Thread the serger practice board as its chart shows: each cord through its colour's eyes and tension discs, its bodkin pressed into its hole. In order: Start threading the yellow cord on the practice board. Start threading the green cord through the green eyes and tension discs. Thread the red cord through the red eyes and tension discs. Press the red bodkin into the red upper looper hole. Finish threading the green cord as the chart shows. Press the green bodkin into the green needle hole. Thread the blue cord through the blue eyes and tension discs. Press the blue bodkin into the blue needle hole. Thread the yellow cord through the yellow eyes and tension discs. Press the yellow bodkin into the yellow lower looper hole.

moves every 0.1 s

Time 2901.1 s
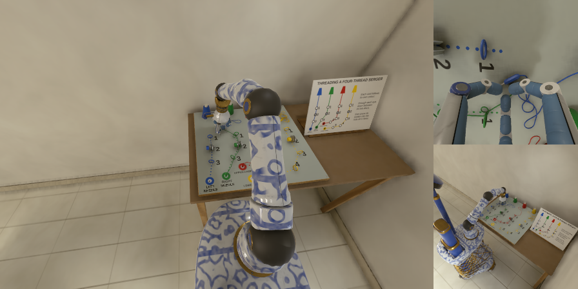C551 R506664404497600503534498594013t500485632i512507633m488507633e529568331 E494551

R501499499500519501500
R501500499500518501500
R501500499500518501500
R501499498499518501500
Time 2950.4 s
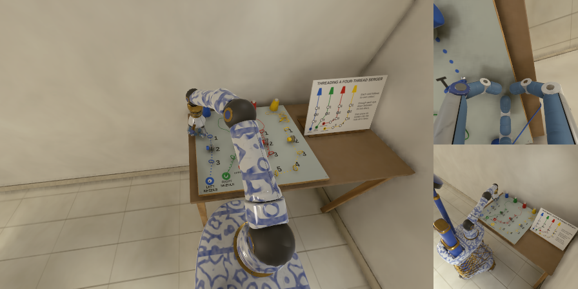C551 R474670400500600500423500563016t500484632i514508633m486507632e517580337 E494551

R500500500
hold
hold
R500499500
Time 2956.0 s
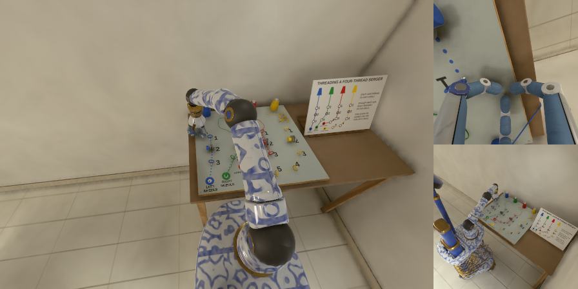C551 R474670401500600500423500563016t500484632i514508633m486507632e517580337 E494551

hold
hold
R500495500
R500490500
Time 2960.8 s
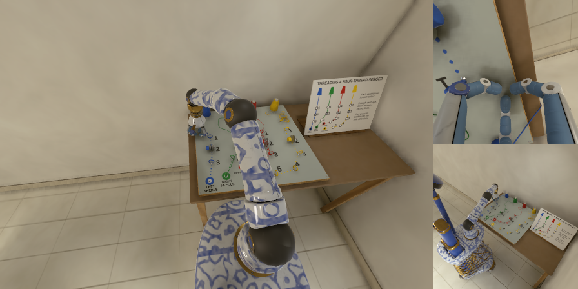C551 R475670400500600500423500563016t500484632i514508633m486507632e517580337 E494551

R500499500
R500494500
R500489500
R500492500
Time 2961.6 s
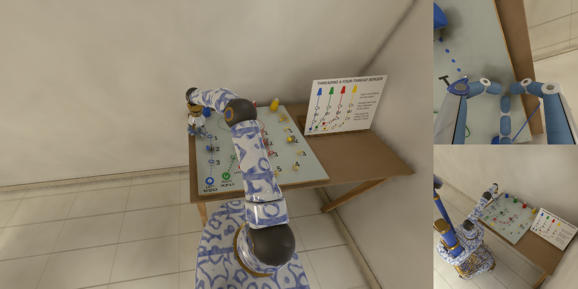C551 R474670401500600500423500563016t500484632i514508633m486507632e517579337 E494551

hold
hold
hold
hold
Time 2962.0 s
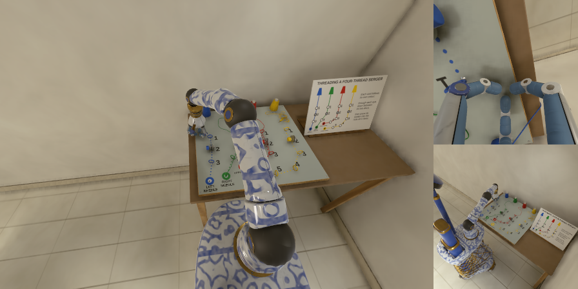C551 R474670401500600500423500563016t500484632i514508633m486507632e517580337 E494551

hold
hold
hold
hold
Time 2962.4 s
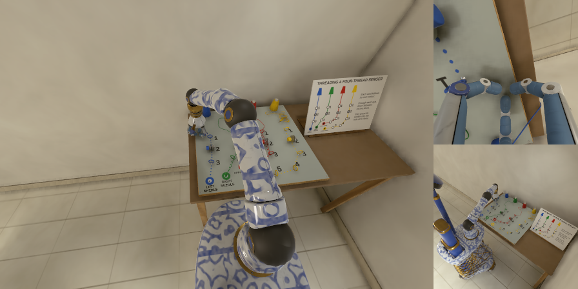C551 R474670401500600500423500563016t500484632i514508633m486507632e517580337 E494551

hold
hold
hold
R500495500
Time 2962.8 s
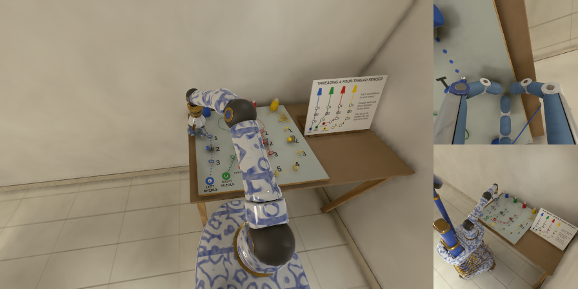C551 R474670401500600500423500563016t500484632i514508633m486507632e517580337 E494551

R500490500
R501491500
R501497500
R500505500
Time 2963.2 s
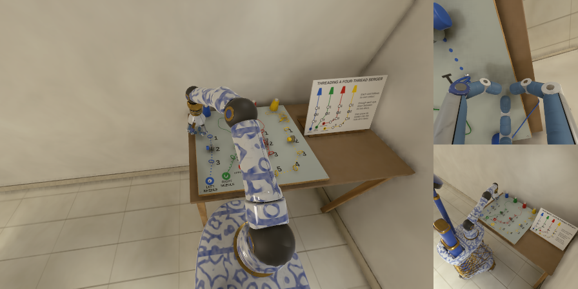C551 R475667401500600500423500563016t500484632i514508633m486507632e517578336 E494551

R500510500
R500508500
hold
hold
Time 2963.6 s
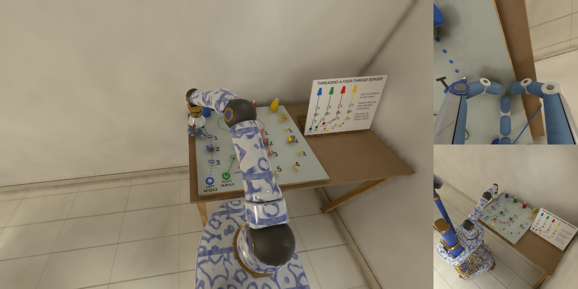C551 R475670401500600500423500563016t500484632i514508633m486507632e517580337 E494551

hold
hold
hold
hold
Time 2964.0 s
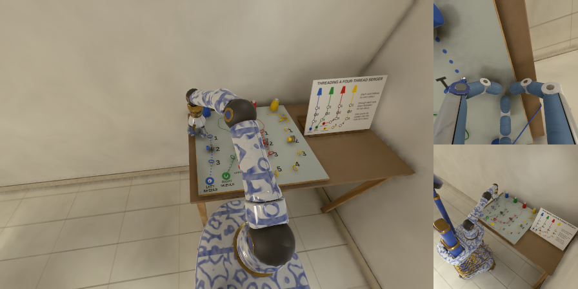C551 R475670401500600500423500563016t500484632i514508633m486507632e517580337 E494551

R500494500
R500489500
R500491499
R500498500
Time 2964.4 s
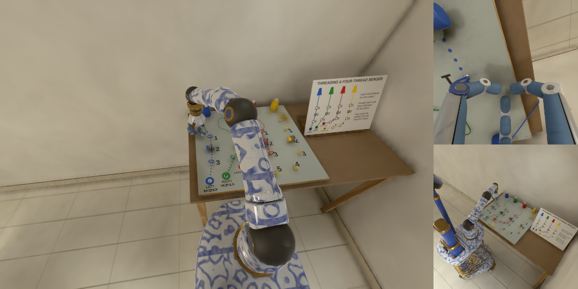C551 R474667400500600500423500563016t500484632i514508633m486507632e517578336 E494551

R500505500
R500510500
R500507500
R500503500
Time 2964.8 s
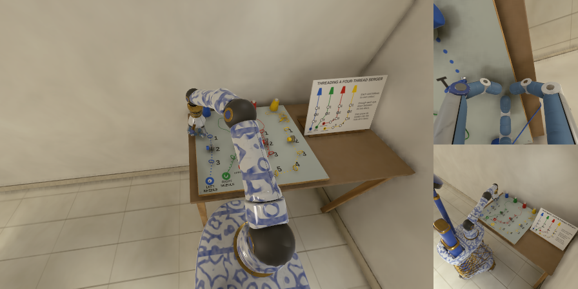C551 R474670400500600500423500563016t500484632i514508633m486507632e517580337 E494551

hold
hold
hold
hold
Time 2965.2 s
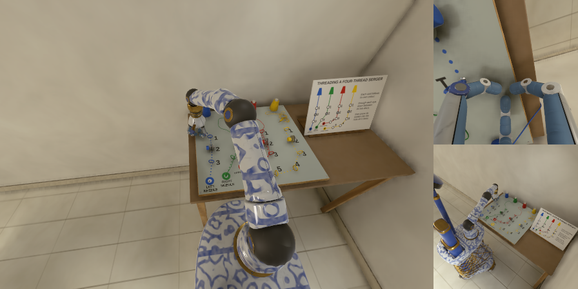C551 R474670400500600500423500563016t500484632i514508633m486507632e517580337 E494551

hold
hold
R500494500
R501489500
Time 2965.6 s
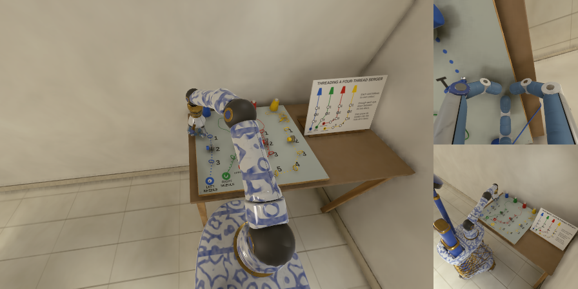C551 R474669400500600500423500563016t500484632i514508633m486507632e517579337 E494551

R501491500
R500497500
R500505500
R500510500
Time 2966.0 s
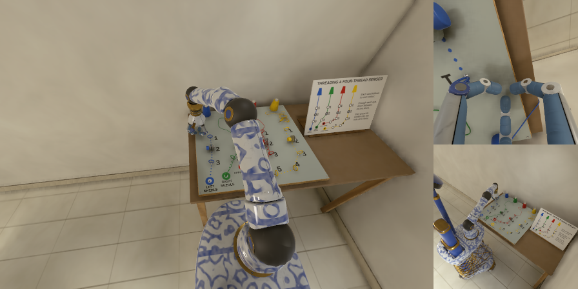C551 R475668401500600500423500563016t500484632i514508633m486507632e517579337 E494551

R500508500
hold
hold
hold
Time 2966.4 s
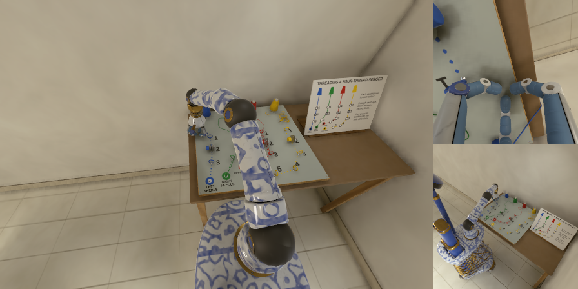C551 R475670401500600500423500563016t500484632i514508633m486507632e517580337 E494551

hold
hold
hold
hold
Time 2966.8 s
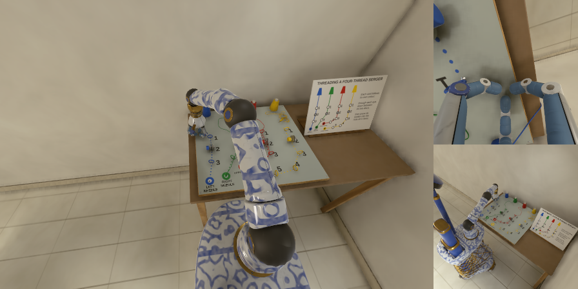C551 R475670401500600500423500563016t500484632i514508633m486507632e517580337 E494551

hold
hold
hold
hold
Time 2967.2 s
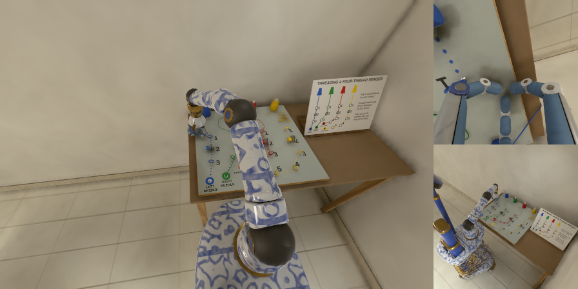C551 R475670401500600500423500563016t500484632i514508633m486507632e517580337 E494551

hold
R500490502t500496500i504502500m496503500
R501481505500501500500t500493500i506503500m494504500
R502478510501506501500
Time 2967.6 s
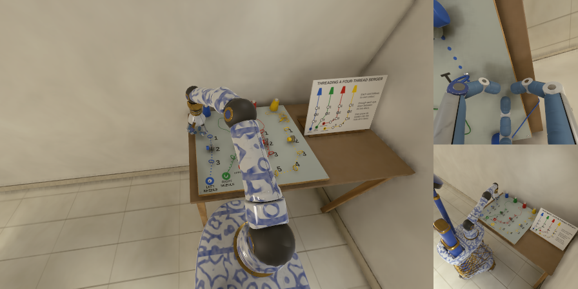C551 R475666402500600500423500564023t500480632i516509633m483509632e517579337 E494551

R502481513502512503500
R502486513503516503500
R502490512504517503500i501501500
R501493510504518504500e505496499
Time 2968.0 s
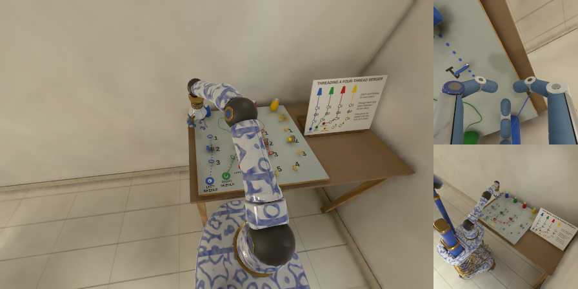C551 R475660407496600505439494579030t500477632i520511633m480511632e517577336 E494551

R502494510504518504500
R502495510503518504500
R501496509503517505500
R501496509503517505500
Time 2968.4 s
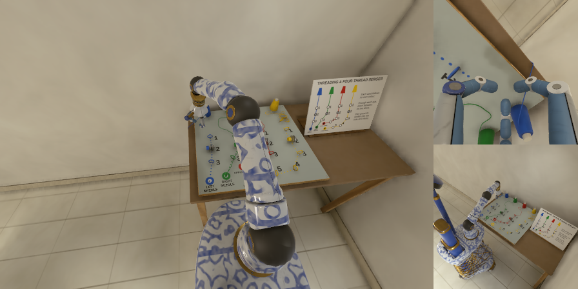C551 R476658412492599512463486592030t500477632i520512633m480511632e519576335 E494551

R501496509503517505500
R501497510503517505500
R501498510503518506500
R501498510503517506500
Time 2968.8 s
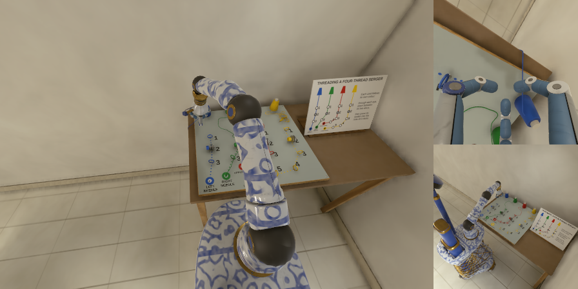C551 R476656416489598519490480598030t500477632i520512633m480511632e519574334 E494551

R502499510502517506500
R501499511502517507500
R501500512502517507500
R501501515502517507500
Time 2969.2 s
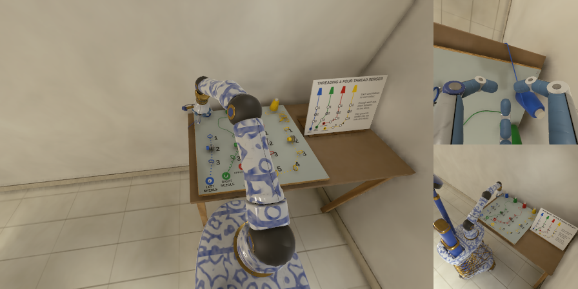C551 R476656421485596525518478596031t500477632i520512633m480511632e519574335 E494551

R501503517502515507500
R499507518501510505500
R499509517501505502500
R499507511
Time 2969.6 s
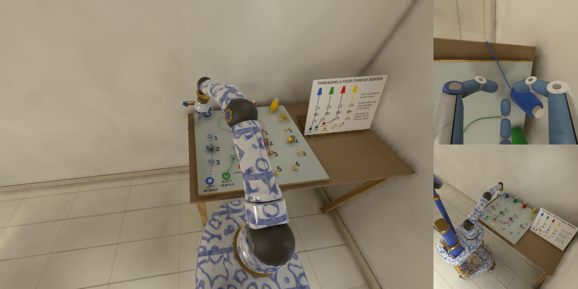C551 R476659429483594529535478591031t500477632i520512633m480511632e518581338 E494551

hold
hold
hold
hold
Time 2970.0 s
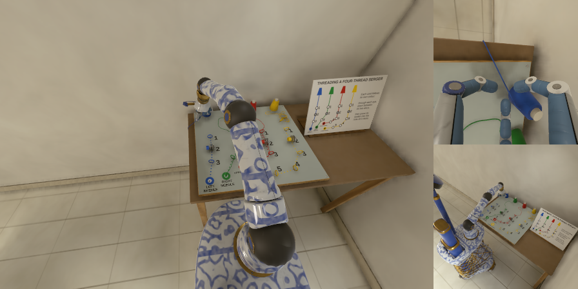C551 R476659430483594530535478591031t500477632i520512633m480511632e517582338 E494551

hold
hold
hold
hold
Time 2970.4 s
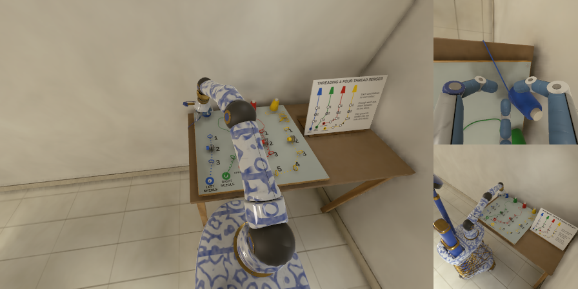C551 R476659430483594530535478591031t500477632i520512633m480511632e517582338 E494551

hold
R499504501
R498509503
R498511503
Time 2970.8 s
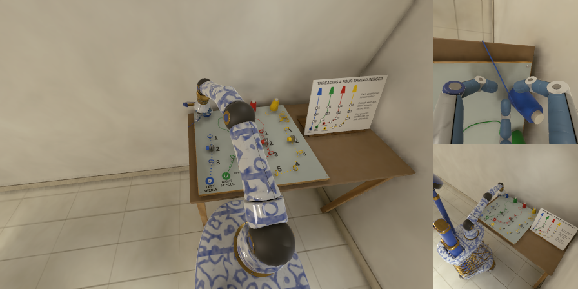C551 R476661431483594530535478591031t500477632i520512633m480511632e517584339 E494551

R499511503
R499510503
R498510503
R498508502
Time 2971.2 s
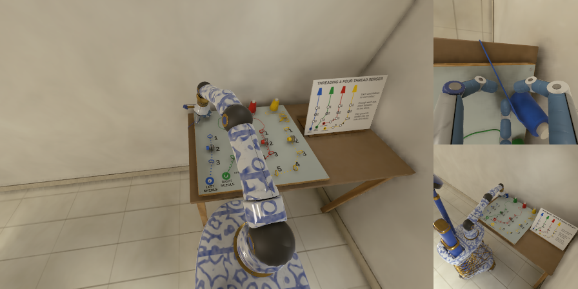C551 R475666432483594530535478591031t500477632i520512633m480511632e516588340 E494551

R499507502
R499506502
R499505501
R499503501
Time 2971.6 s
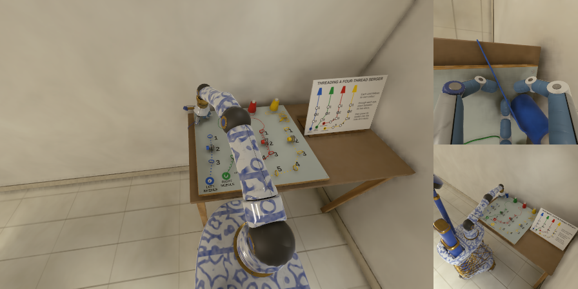C551 R475669433483594530535478591031t500477632i520512633m480511632e515590341 E494551

hold
hold
Rt500503500i497498500m502499500
Rt500505500i496497500m504498500
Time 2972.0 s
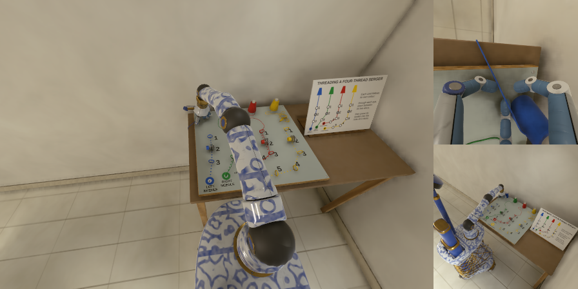C551 R474669433483594530535478591030t500477632i520511633m480511632e515591341 E494551

Rt500505500i496497500
Rt500504500i495497500m504498500
Rt500503500i495498500m504498500
Rt500503500i495498500m504498500
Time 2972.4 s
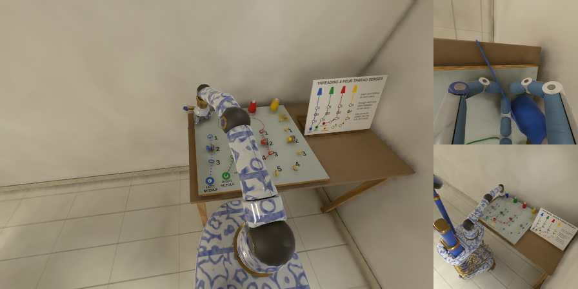C551 R474669433483594530535478591018t500483632i514508633m485509632e515591341 E494551

Rt500504500i495497500m504498500
Rt500504500i495497500m504497500
Rt500504500i495497500m504497500
Rt500504500i495497499m504497500
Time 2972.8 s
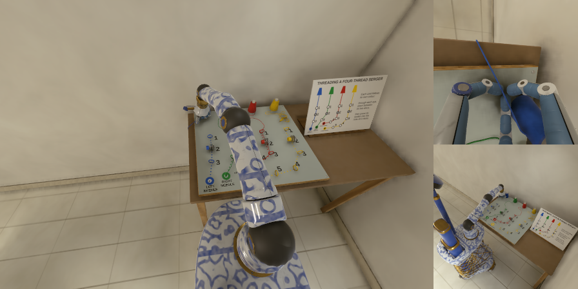C551 R474669433483594530535478591007t500487632i509505633m489506633e515591341 E494551

Rt500504500i495497499m504498500
Rt500505500i495497500m504498500
Rt500505500m505498500
Rt500505500i495497500m505497500
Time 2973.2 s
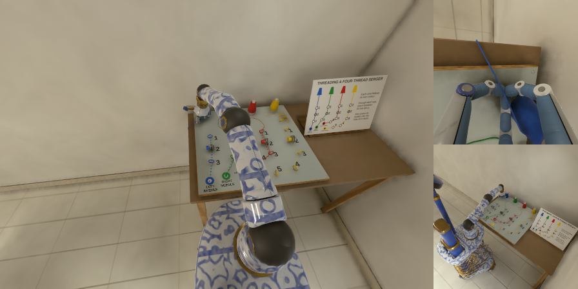C551 R474669433483594530535478591000t500492634i505503635m492504634e515591341 E494551

Rt500506499i495497498m506497499
Rt500507499m507496498
Rt500506498i496498497m505497497
Rt500505495i492495494m507496494
Rt500505495m508495494
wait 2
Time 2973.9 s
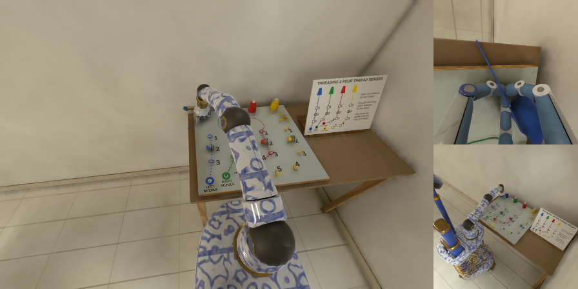C551 R474669433483594530535478591000t500493635i506503636m493504636e515591341 E494551

R500496498
R500492496
R500489494
R500488494
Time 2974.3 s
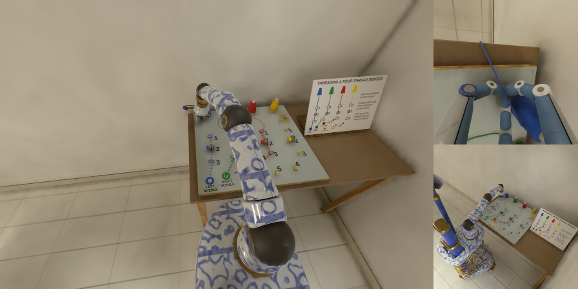C551 R474666431483594530535477591000t500493635i506503636m493504636e515587340 E494551

R502486492
R503484491
R507484489501497499500
R511486489502494497500
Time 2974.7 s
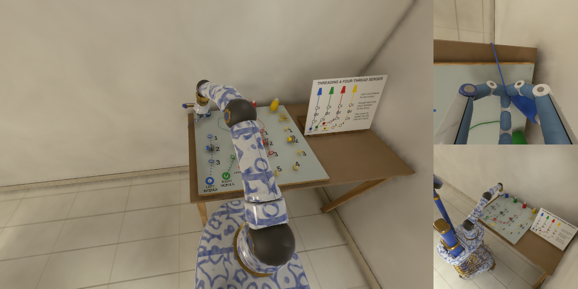C551 R476660427483594530533476591000t500493635i506503636m493504636e518579337 E494551

R514489489503492496500
R516491489503492496500
R519493490503492495500
R519495491503492495500
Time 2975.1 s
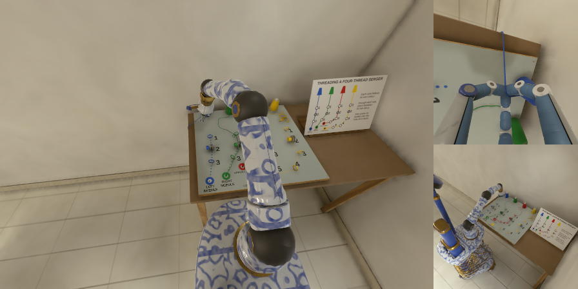C551 R483656423485593533520470593000t500493635i506503636m493504636e522569332 E494551

R520496492502493496500
R521497493502493496500e516489494
R521497494502493496500
R521497495502493495500
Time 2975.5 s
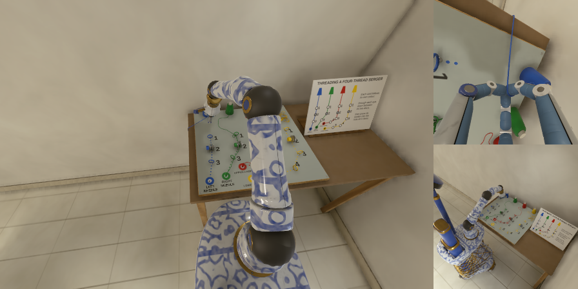C551 R492655420487593535508465594000t500493635i506503636m493504636e529564329 E494551

R521497495501493495500
R521496496501492495500m507496495
R522497497501492495500
R522497498501492495500
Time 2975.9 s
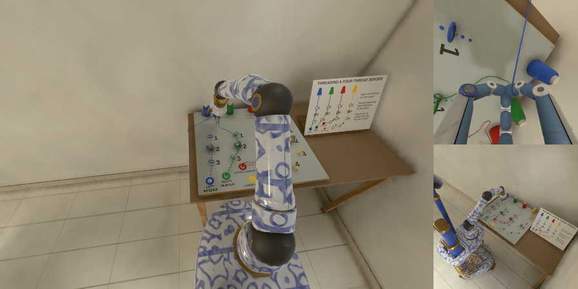C551 R501654418489593536494463593000t500493635i506503636m494504635e533561326 E494551

R521497499501492494500
R522497500502493494500
R522498500502493495500
R522498500501494496500
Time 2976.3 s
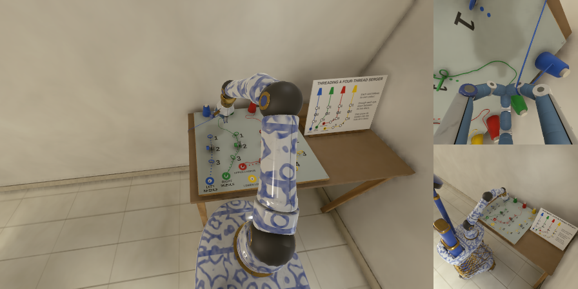C551 R511653418493593537480462590000t500493635i506503636m494504635e538559325 E494551

R522498501500495497500
R522498502500496497500
R522498502501496496500
R522498501501496496500
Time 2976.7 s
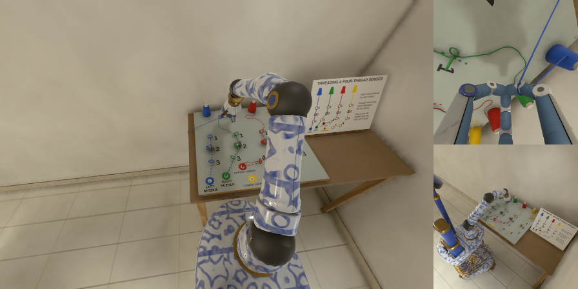C551 R520652418495593537472463589000t500493635i506503636m494504635e542559324 E494551

R521499502500496497500
R520499502500496497500
R518499502500497497500
R516499501501497498500
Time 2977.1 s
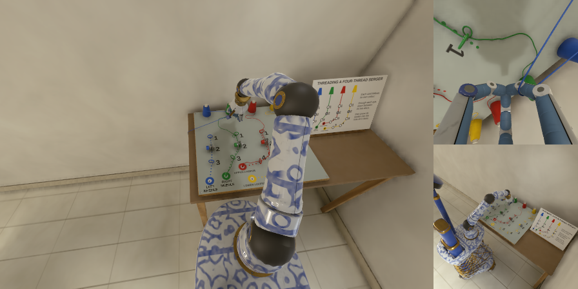C551 R529652419497593537465464587000t500493635i506503636m494504635e546559324 E494551

R513500501501498498500
R511500501500498498500
R507499501
hold
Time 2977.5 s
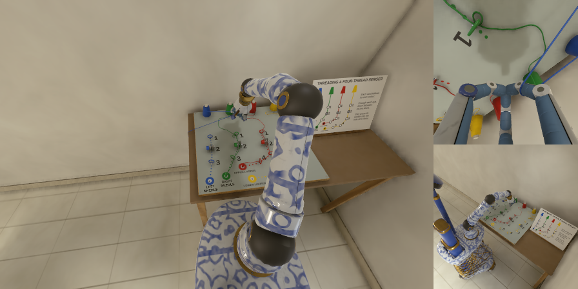C551 R534652419498593537461465585000t500493635i506503636m494504635e548560323 E494551

R500500499
hold
hold
hold
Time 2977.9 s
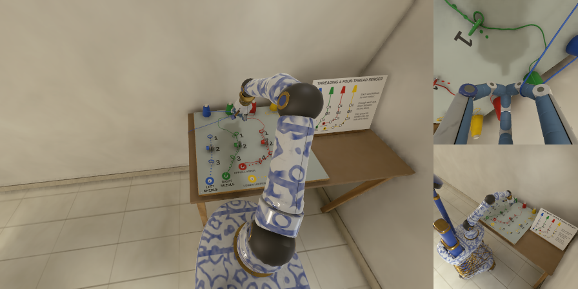C551 R534652419498593537462465585000t500493635i506503636m494504635e548560323 E494551

hold
hold
hold
hold
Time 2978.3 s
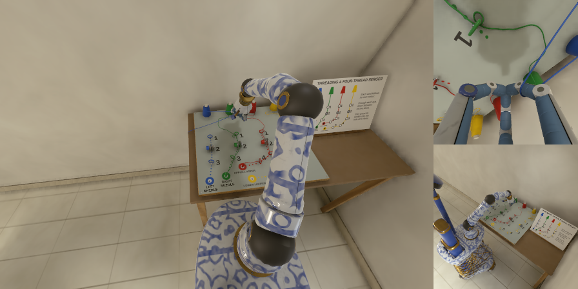C551 R534652419498593537462465585000t500493635i506503636m494504635e548560323 E494551

hold
hold
hold
hold
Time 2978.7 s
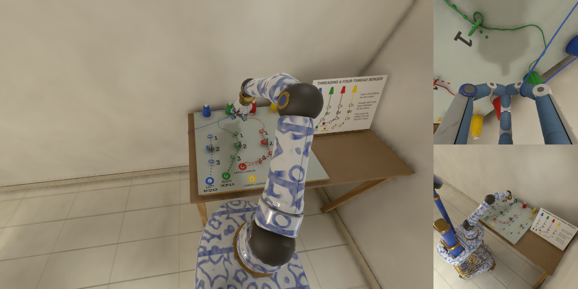C551 R534652419498593537462465585000t500493635i506503636m494504635e548560323 E494551

hold
hold
hold
hold
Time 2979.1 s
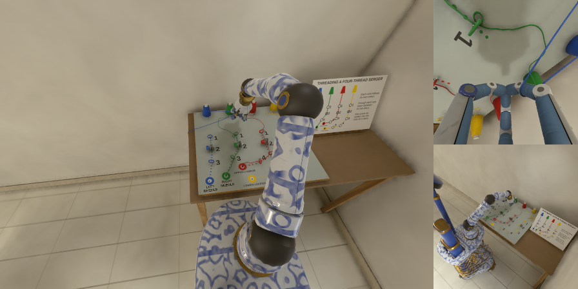C551 R534652419498593537462465585000t500493635i506503636m494504635e548560323 E494551

hold
hold
R503500501
R506500501
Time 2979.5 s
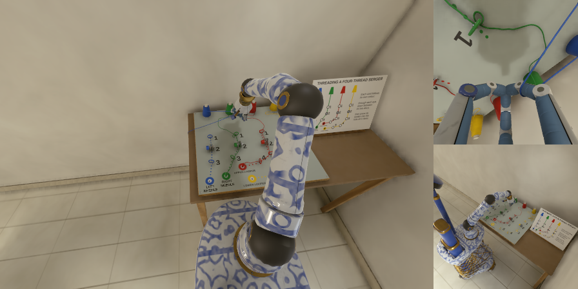C551 R534652419498593537462465585000t500493635i506503636m494504635e548560323 E494551

R508500502
R508499502
R509500502
R509500502
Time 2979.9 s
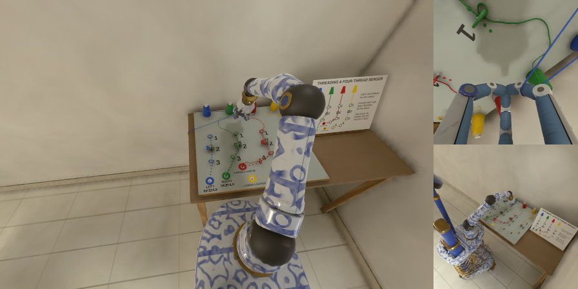C551 R538652420498593537462465585000t500493634i506503636m494504635e550561324 E494551

R510500502500500499500
R510499502
R510500502
R510500502
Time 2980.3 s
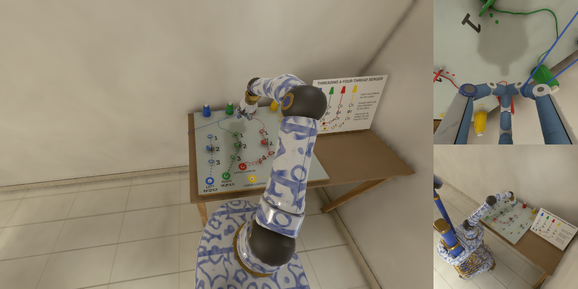C551 R542652421499593537461466585000t500493634i506503636m494504635e551561324 E494551

R510500502
R511500502
R511500502501501499500
R510500502
